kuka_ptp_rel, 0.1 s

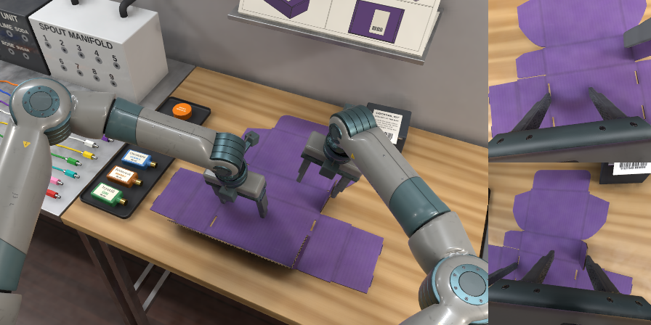R joints 99 24 -88 75 -84 80 -130, 751 -85 939, 18 23 -96, 5 -97 -22, 77. L joints 115 19 -119 99 95 -63 77, 663 69 877, 27 1 -96, 1 -100 0, 95. Torso joints 566. Base. Camera 57 -249 1785, 60 31 -74, 44 -90 -2

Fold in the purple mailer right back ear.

R: PTP_REL {A1 -0.76, A2 -1.20, A3 -0.30, A4 -0.18, A5 -0.74, A6 -0.86, A7 0.92}
R: GRIP(76.5)
L: GRIP(96.0)
